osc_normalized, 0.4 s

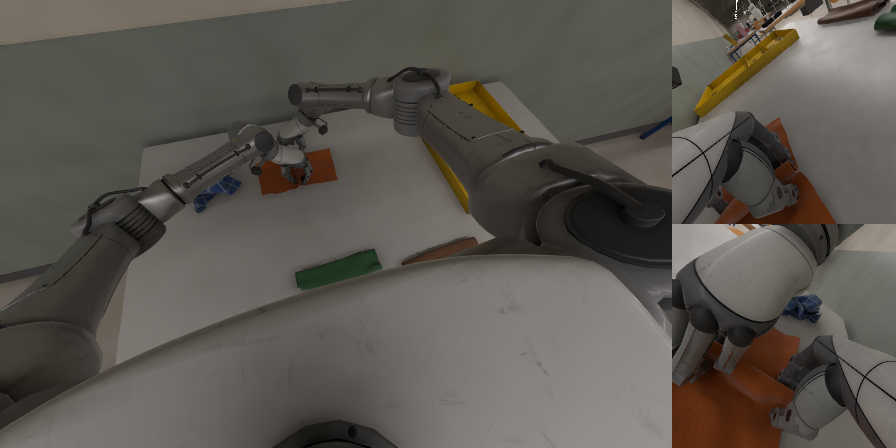R 727 -56 817, 0 1 -100, 9 100 1, 17, tips 16 34 134, 25 68 135, 7 67 135, -11 44 68. L 616 -48 817, -1 -1 -100, 9 100 -1, 17, tips 16 -33 134, 25 -65 135, 6 -66 134, -11 -45 65. Base. Camera 115 -19 1462, 41 -14 -90, -31 -95 0

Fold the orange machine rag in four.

[0.002, -0.004, 0.022, 0.000, 0.000, 0.000, 0.92, 0.012, 0.080, -0.022, -0.006, -0.039, -0.007, 0.000, -0.038, -0.008, 0.000, 0.006, -0.016, -0.003, 0.001, 0.020, 0.000, 0.000, 0.000, 0.96, 0.008, -0.080, -0.026, -0.003, 0.047, -0.011, -0.001, 0.040, -0.012, 0.000, -0.004, -0.008, 0.000, 0.000, 0.000]
